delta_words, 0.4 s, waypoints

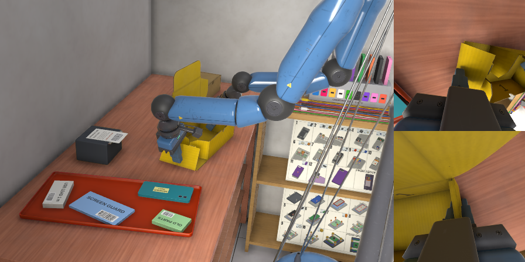R 85 703 1547, -43 87 23, 46 0 89, 14. L -34 694 1264, 18 92 34, 41 -38 83, 0. Base. Camera 725, 2 43 90, 100 -4 0

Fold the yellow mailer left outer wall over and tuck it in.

R left 2 down 13 away 2 tipleft 1 close 2 L left 6 down 21 near 6 tipnear 16 tipleft 8 open 1 B500500500
